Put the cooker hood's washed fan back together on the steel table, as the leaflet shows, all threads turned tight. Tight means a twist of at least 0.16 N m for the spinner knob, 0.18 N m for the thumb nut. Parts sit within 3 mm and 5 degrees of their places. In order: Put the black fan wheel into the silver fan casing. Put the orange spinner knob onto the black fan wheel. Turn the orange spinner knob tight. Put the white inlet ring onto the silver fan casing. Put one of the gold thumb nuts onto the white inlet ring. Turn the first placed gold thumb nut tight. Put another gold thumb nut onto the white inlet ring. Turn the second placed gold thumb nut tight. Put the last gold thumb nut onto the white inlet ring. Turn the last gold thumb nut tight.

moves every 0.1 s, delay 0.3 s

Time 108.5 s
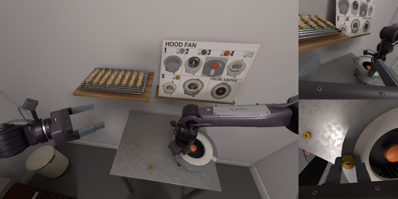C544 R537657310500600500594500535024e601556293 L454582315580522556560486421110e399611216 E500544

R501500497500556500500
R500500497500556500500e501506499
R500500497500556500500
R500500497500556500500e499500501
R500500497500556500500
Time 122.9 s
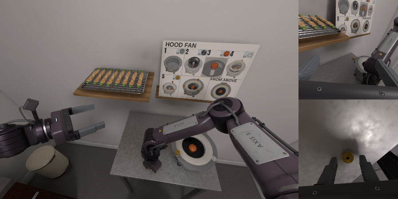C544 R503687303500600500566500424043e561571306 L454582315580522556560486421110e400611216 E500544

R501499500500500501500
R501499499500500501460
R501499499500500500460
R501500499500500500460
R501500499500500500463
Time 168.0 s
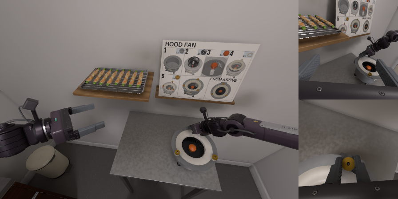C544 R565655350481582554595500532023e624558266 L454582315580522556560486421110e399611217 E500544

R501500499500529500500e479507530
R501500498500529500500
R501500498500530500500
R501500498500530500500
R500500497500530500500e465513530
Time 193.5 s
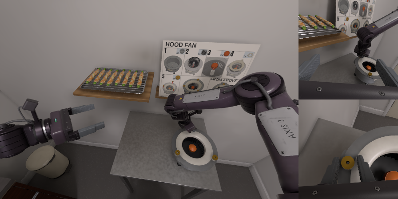C544 R567656348555582519533500405034e574549306 L454582315580522556560486421110e400611216 E500544

R500500500500471500500e545510478
R500499500500471501500e548510473
R500499500501470501500e549509467
R499500499501470500500e544511462
R499499499500470500500e540511460
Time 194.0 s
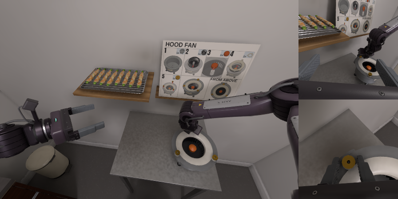C544 R567656349539582542574499433034e594549298 L454582315580522556560486421110e400611216 E500544

R499499500500470501500e535510460
R499500500500470501500e527512462
R498500500500470501500
R498500500501470501500e513503477
R498500499501470501500
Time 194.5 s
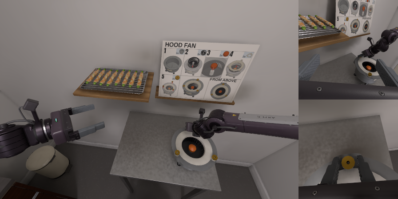C544 R566656349507582557599499488034e617555278 L454583315580522556560486421110e399611216 E500544

R498500498500471500500
R498499498500471500500
R498499498500470500500
R499499498500470500500
R499499498500471500500
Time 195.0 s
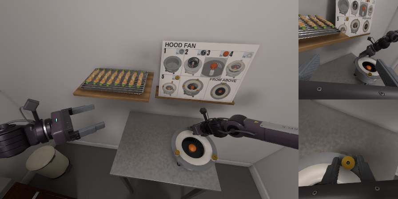C544 R565656350476582552591500542034e624557266 L454583315580522556560486421110e399611216 E500544

R499500498500471500500e493503512
R498499498500471500500
R498499497499471500500
R499499497499471500500
R499499498500473500466
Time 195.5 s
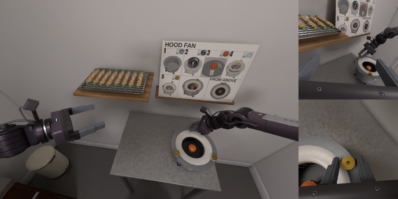C544 R565656349452582531554499584034e622556269 L454583315580522556560486421110e399611217 E500544

R499498499500483500500
R500499498
hold
hold
hold
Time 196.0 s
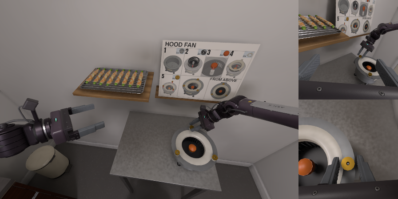C544 R564656348443582505509500600034e615554280 L454582315580522556560486421110e399611216 E500544

hold
hold
R500499499501512500500
R500499500501525500500
R501499500501529500500
R501499500500529500500
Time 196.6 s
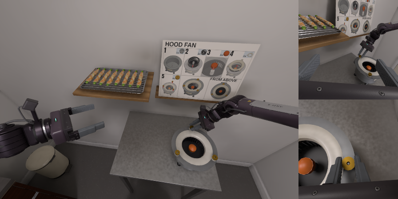C544 R564656348443582504508500600023e615554280 L454582315580522556560486421110e399611216 E500544

R501499500500530500500
R501499500500530500500
R501499500500529500500
R501500499500529500500
R501500499500529500500e500501500
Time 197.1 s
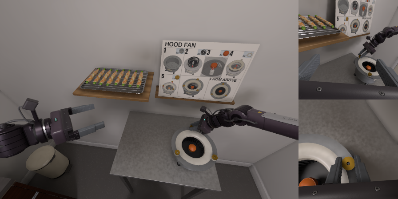C544 R564656349453582533557500582023e623557268 L454582315580522556560486421110e399611217 E500544

R501500499500529500500
R501500499500529500500
R501500499500530500500
R501500499500530500500
R501500498500529500500
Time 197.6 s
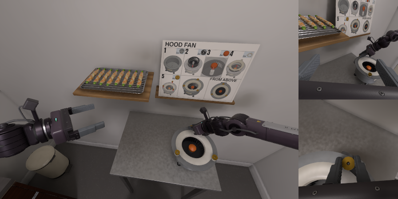C544 R565656350474582551589500545023e624559265 L454582315580522556560486421110e399611217 E500544

R501500498500529500500
R501500498500529500500e478509530
R501500498500529500500
R501500498500529500500
R501500498500529500500
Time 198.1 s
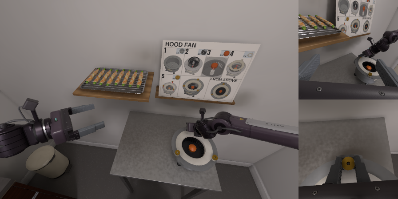C544 R566656349509582557599500484023e619562274 L454582315580522556560486421110e399611216 E500544

R501500497500529500500e464509531
R501500497500529500500e459497533
R500501496500530500500e456485533
R500501496499530500500e453475531
R500501496499529500500e452474526
